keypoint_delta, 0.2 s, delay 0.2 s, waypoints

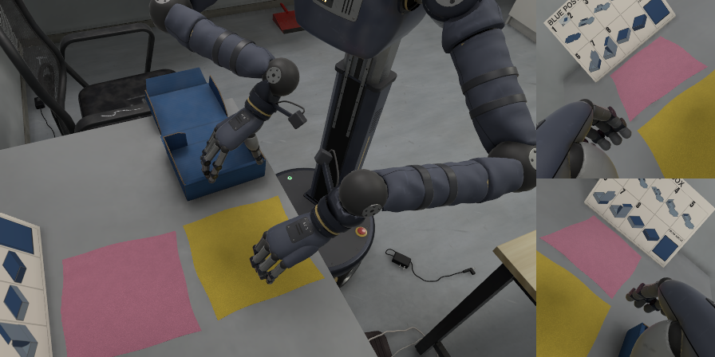R -33 671 581, 0 100 -6, -88 -3 -47, 96, tips 15 -12 123, 21 106 124, 4 106 125, -12 106 122, -28 104 102. L 60 673 366, -5 100 4, 95 3 31, 50, tips 15 -14 124, 21 -80 125, 4 -80 125, -13 -80 121, -28 -81 109. Base. Camera 1633, 4 77 64, 100 -6 0

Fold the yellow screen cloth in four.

R500545500t501500499i500500500m500500499r500500500l500501499 L500545500504500500495500499t500500500i500500500m500500500r500500500l500500500 B500500501
